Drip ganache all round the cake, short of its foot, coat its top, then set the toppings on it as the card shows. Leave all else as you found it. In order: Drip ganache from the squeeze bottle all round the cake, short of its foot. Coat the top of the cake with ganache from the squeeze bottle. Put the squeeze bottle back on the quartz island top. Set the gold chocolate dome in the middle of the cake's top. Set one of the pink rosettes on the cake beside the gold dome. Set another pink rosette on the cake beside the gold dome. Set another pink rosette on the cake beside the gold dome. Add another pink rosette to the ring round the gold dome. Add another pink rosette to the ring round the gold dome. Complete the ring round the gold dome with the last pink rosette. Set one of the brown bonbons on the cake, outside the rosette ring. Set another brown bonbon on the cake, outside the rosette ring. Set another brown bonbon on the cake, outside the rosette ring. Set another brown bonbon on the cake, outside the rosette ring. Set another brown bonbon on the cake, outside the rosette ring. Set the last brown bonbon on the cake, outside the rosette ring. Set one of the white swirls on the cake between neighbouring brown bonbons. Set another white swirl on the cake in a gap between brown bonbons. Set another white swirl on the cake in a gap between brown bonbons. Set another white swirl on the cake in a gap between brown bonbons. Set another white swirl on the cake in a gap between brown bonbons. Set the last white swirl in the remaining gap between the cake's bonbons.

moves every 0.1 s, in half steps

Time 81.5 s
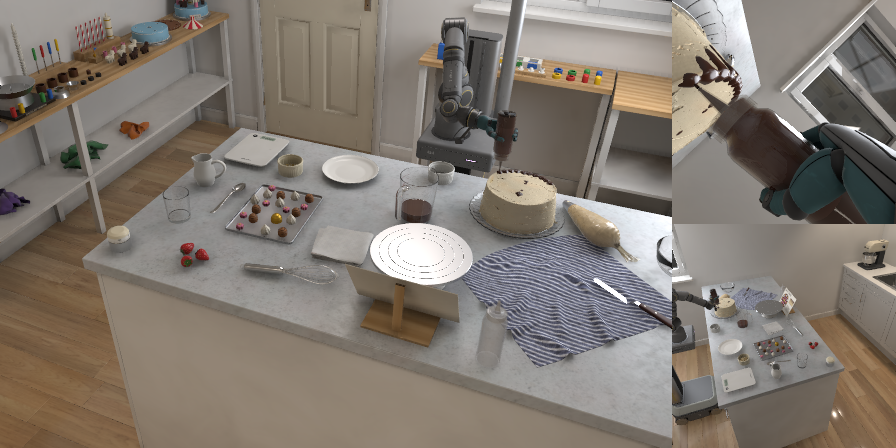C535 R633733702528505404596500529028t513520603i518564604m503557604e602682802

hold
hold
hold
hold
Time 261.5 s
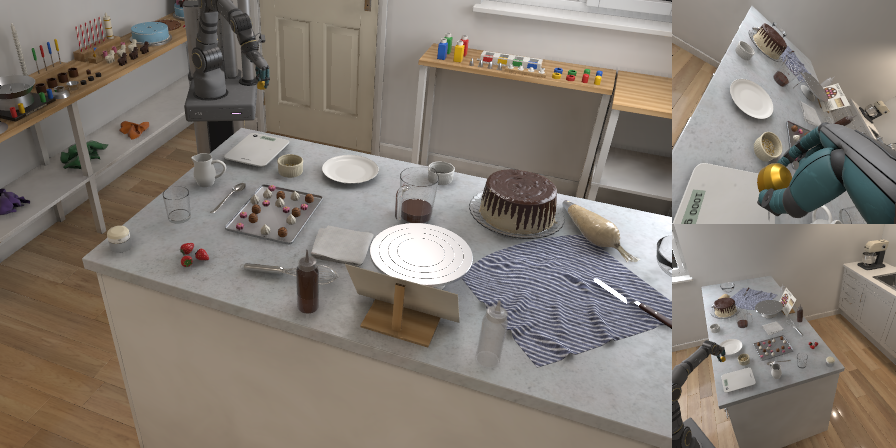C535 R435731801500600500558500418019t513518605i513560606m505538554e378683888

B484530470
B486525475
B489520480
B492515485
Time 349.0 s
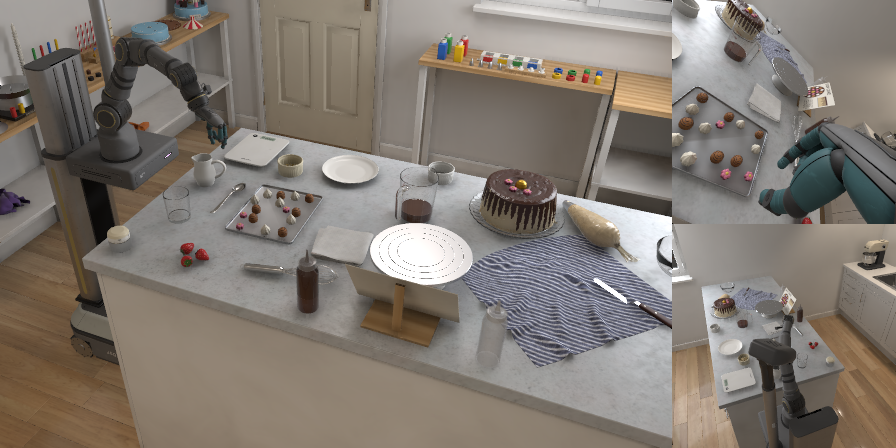C535 R412731686500600500579500438017t513519604i513560606m505537562e337688757

hold
hold
hold
hold
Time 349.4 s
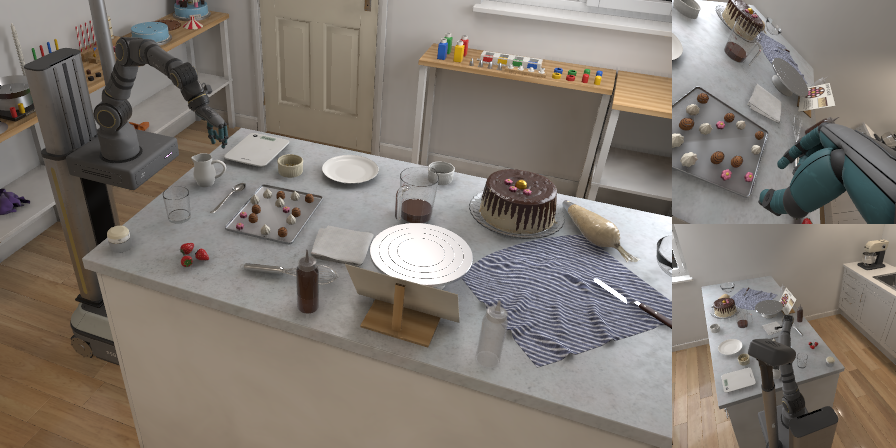C535 R413731686500600500579500438017t513519604i513560606m505537562e337688757

R510510483t500499500i500501500
R518524466
R529544443500502500500
R539560430
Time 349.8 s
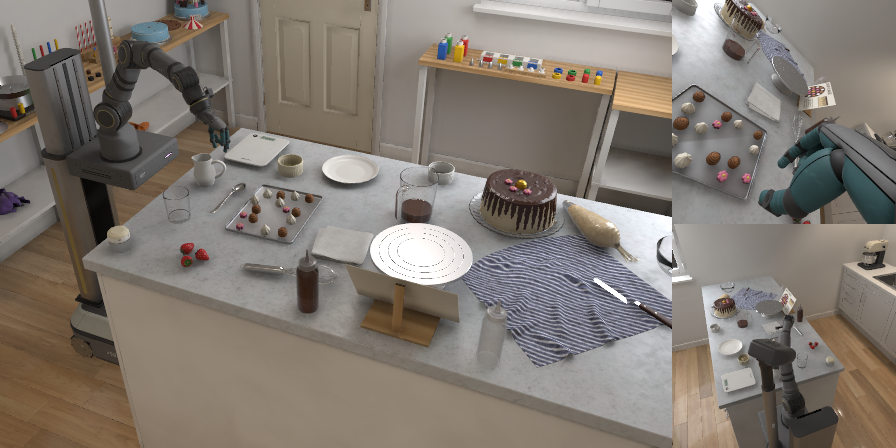C535 R415734683500600500579500438018t513518604i513561606m505537562e340690755

R544576421500504500500
R544588421500504500500
R541600425499506498500
R537606431
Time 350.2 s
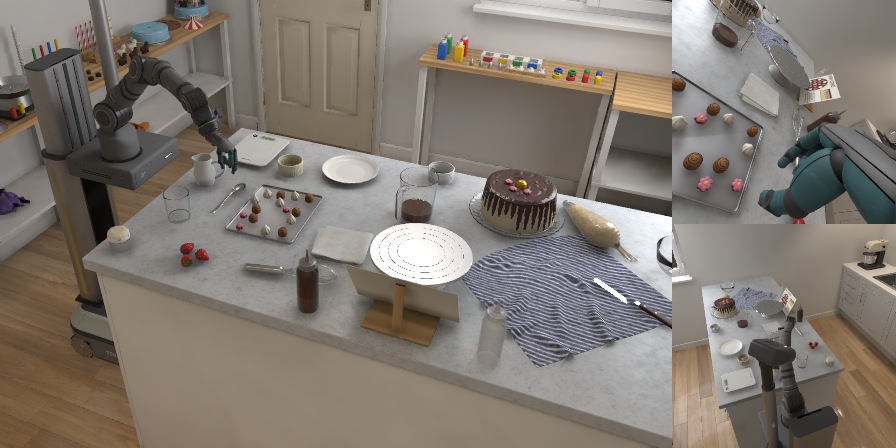C535 R422747671499600500577501437019t513518604i513561606m505537562e350700745

R530614440499506498500
R526618451
R520618462500504500500
R515614474499504498500
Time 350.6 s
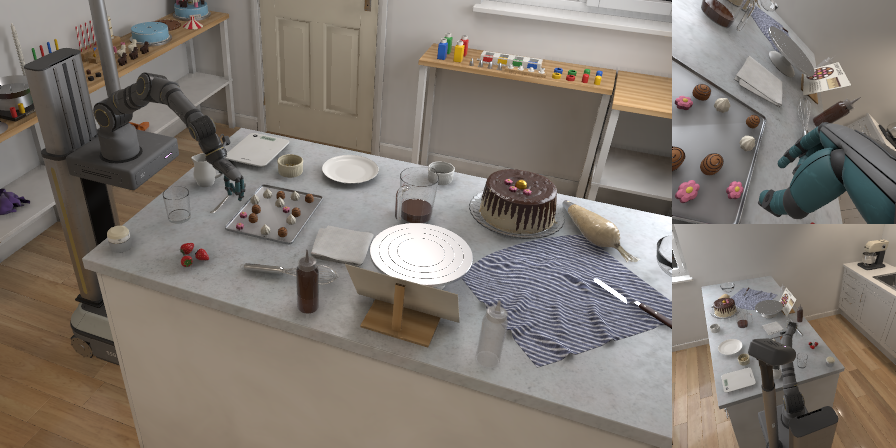C535 R426765662499600500576500435019t513518604i513561606m505537562e355711737

R508598483
R505578491
R502548495
hold
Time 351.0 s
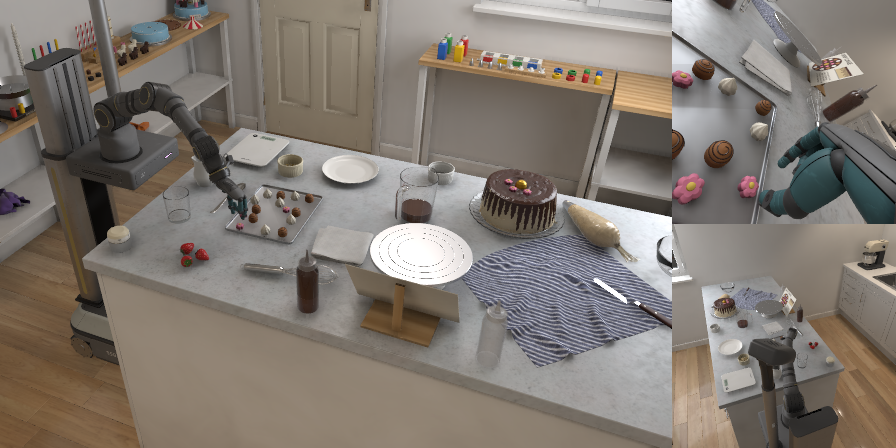C535 R427778660500600500575500434019t513518604i513561606m505537562e357717735

hold
R498502501
hold
hold
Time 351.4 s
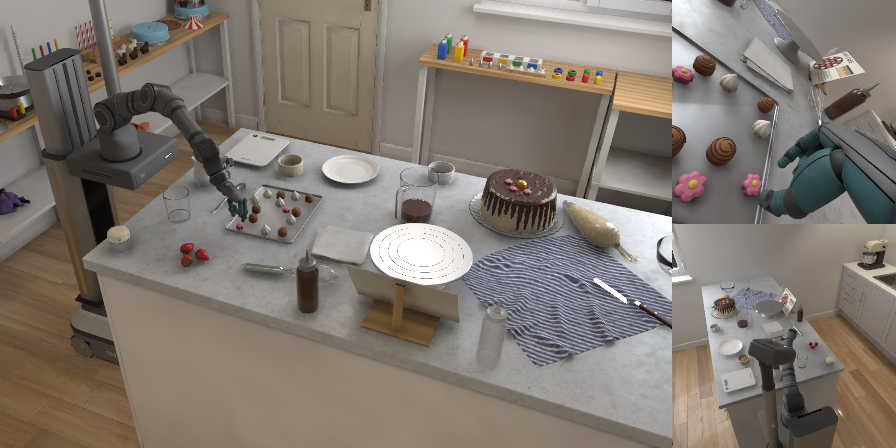C535 R427780660500600500575500434019t513518604i513561606m505537562e357717735

hold
R502524504
R505546506
R503556507
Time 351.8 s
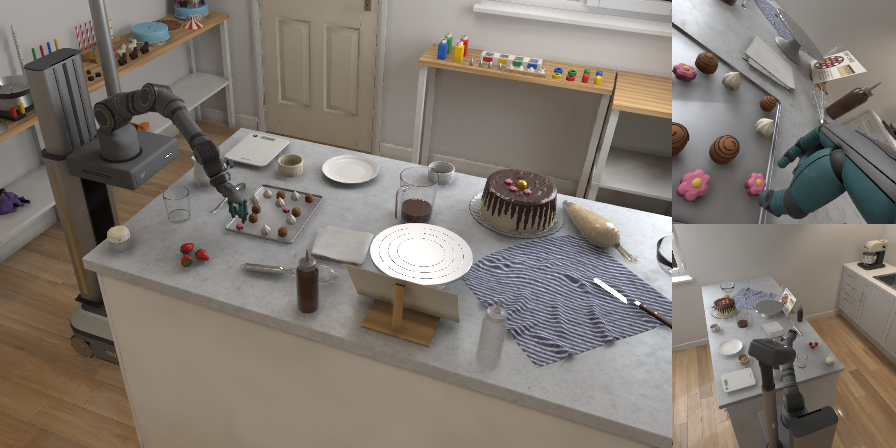C535 R427782661500600500575500434019t513518604i513561606m505537562e357718735

R502548505
hold
hold
R500504500
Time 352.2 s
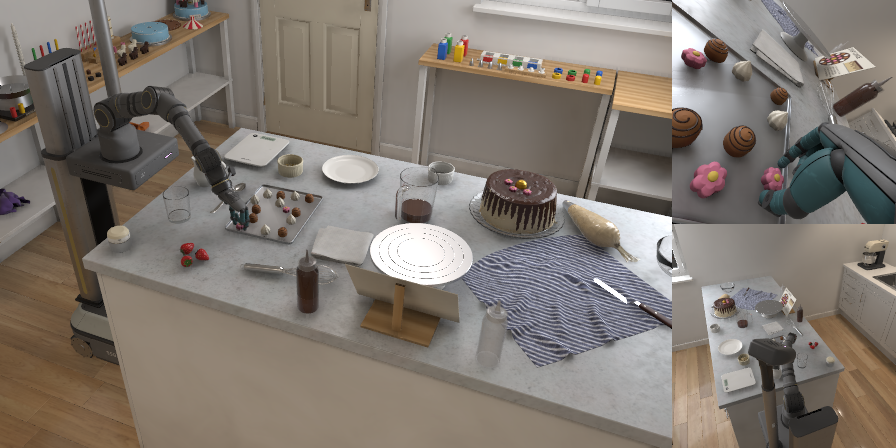C535 R428788661500600500575500434019t513518604i513561606m505537562e358720735

hold
hold
hold
Rt500505500i500494500
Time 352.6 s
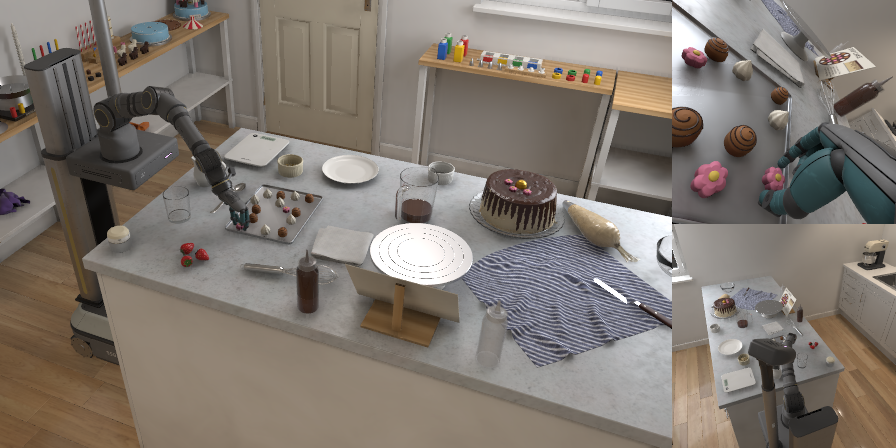C535 R428788661500600500575500434019t513518604i513561606m505537562e358720735

hold
Rt500505500i500493500
Rt500504500i500493500
Rt500501500i500497499
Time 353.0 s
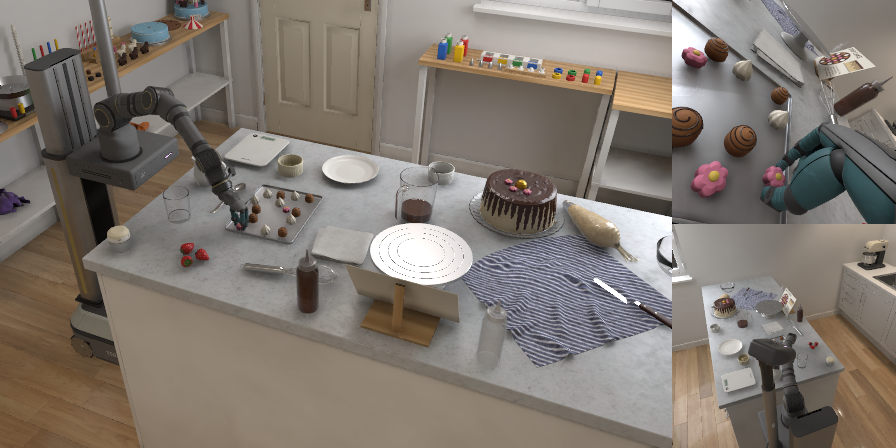C535 R428788661500600500575500434012t513522605i512555606m505537562e358720735

Rt500504499i501494498m500500499
Rt500507498i501493497m500500497
Rt501508498i501494498
Rt501509498i501494499m500500497
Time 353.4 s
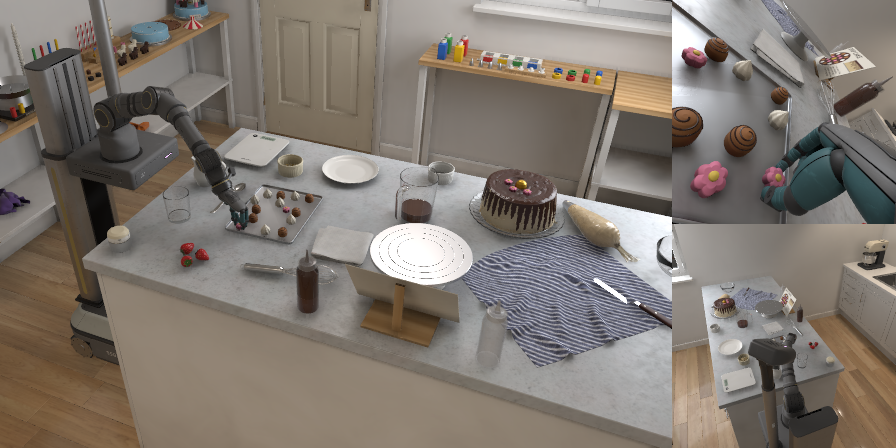C535 R428788661500600500575500434011t513522604i513554605m505537560e358720735

Ri501493499m500500497
Rt500507498
hold
Ri501492498m500500497
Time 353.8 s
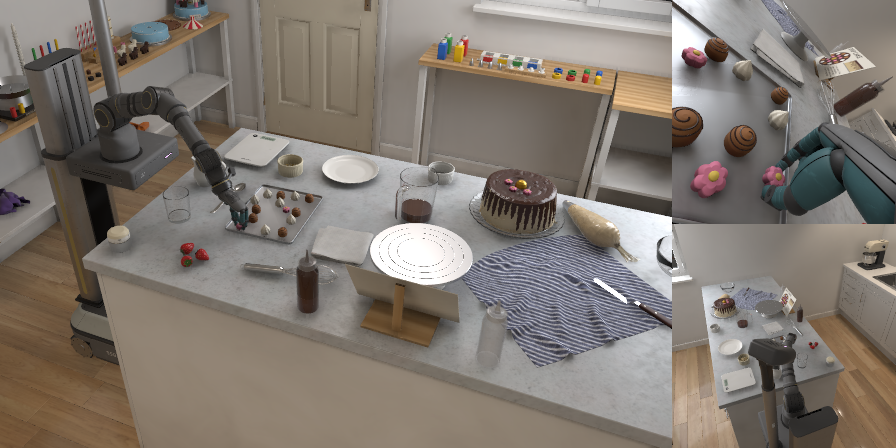C535 R428788661500600500575500434010t513523604i513554606m505537557e358720735

hold
hold
R499478498
R498452501
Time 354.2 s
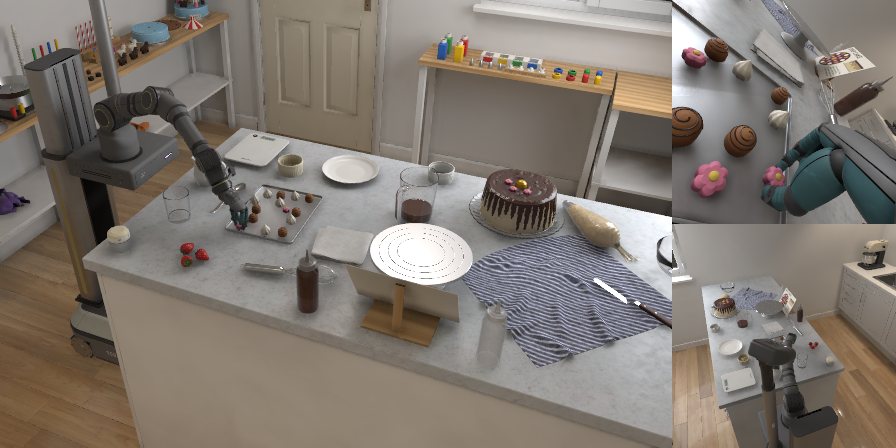C535 R428788661500600500575500434010t513523604i513554606m506537555e358720735

R500418509
R500394524500498500500
R501386548501492502500e485440546
R501388572501488502500
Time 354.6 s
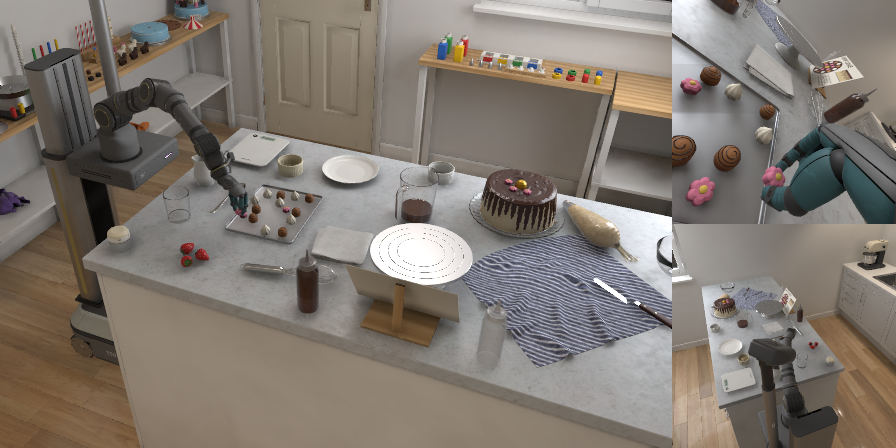C535 R428774664500600499575499434010t513523604i513554606m506537555e356713738

R501398596503482501500
R501410611502478499500
R501420620500474500500
R502430626500472500500
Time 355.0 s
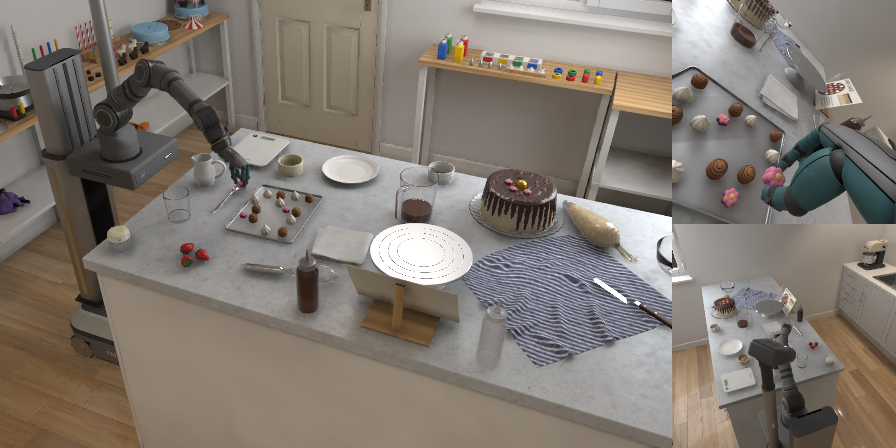C535 R428759680500600500582500443010t513523604i513554606m506537555e351701749

R500438629501470502500
R500444633501468502500
R501448635503468501500
R502452637502466499500
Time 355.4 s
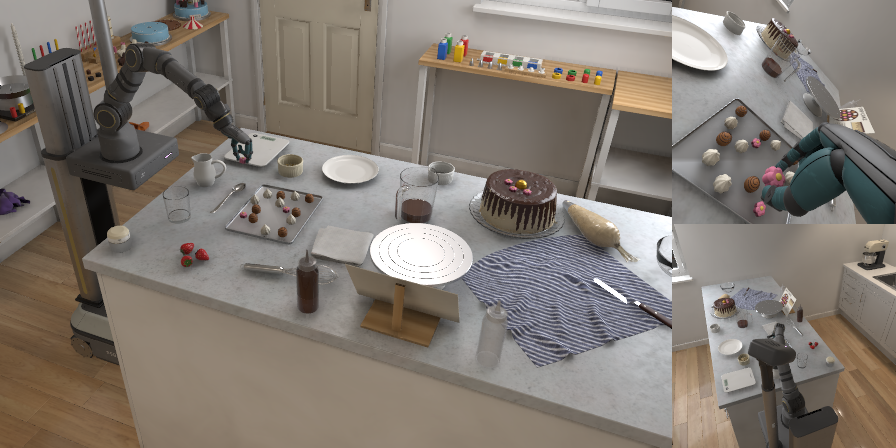C535 R429750700500600500590500457010t513523604i513554606m506537555e343691758

R502456637500466500500
R502458637500464500500
R502462637501464502500
R503464639501464502500
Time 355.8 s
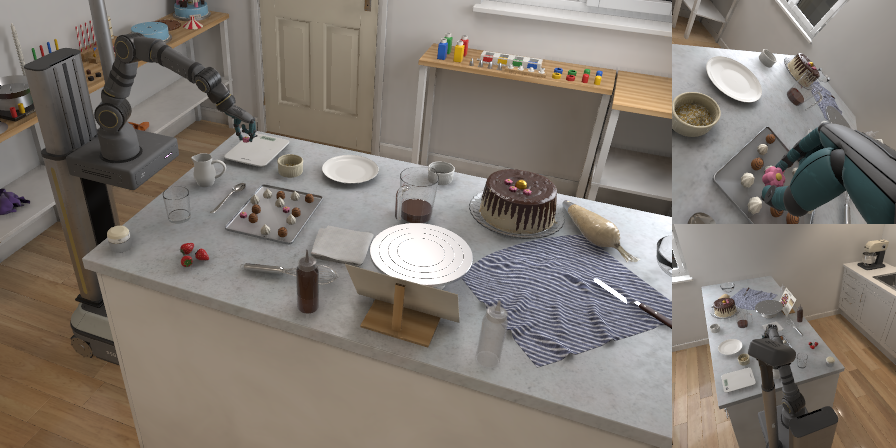C535 R429743722500600499597499475010t513523604i513554606m506537555e335686763

R501466640501466502500
R502466642502466499500
R502468642502468499500
R504470641502468499500
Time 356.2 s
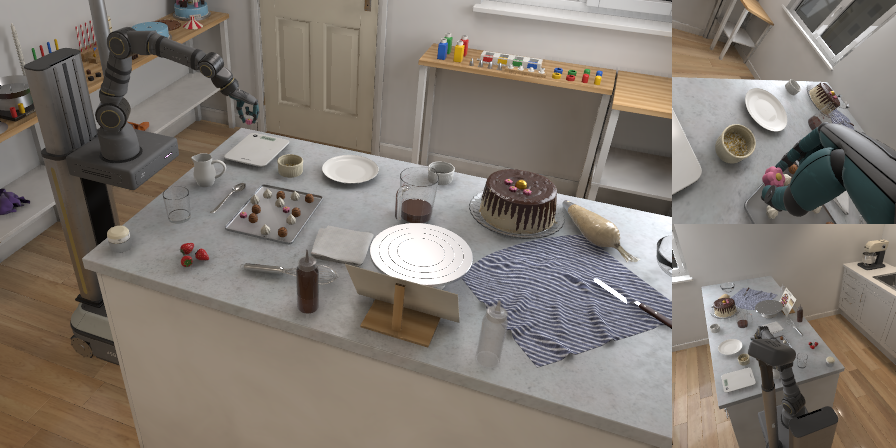C535 R429738744500600500600500493010t513523604i513554606m506537555e329683767

R503472639501470502500
R502474642501472502500
R503476639500474500500
R502476633500478500500
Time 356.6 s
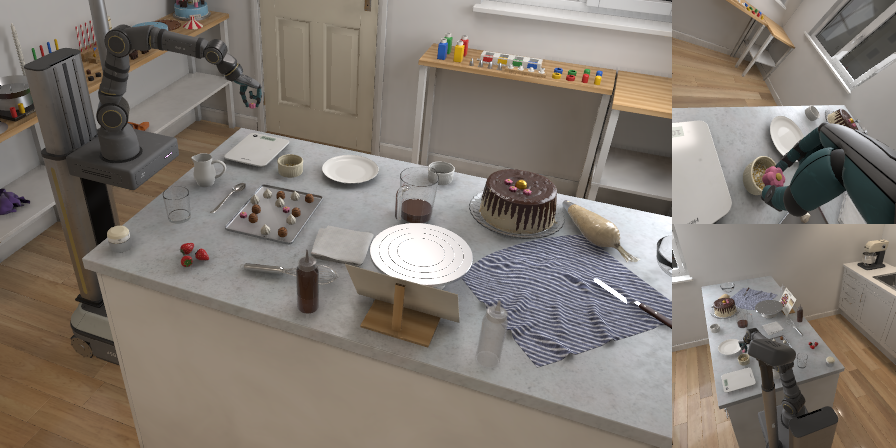C535 R430734766500600500600500508010t513523604i513554606m506537555e326683769

R500480614502482499500
R500486590
R501492556
R500496529500496500500
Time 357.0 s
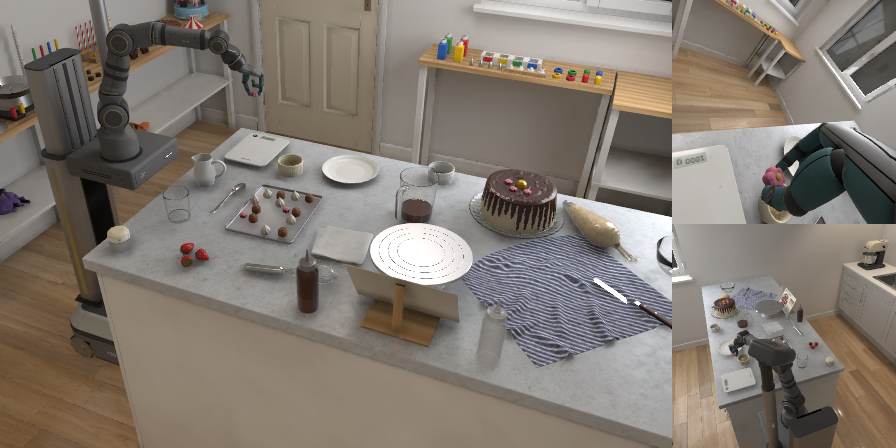C535 R430731782500600500599500516010t513523604i513554606m506537555e326683771

R500498511
hold
hold
hold
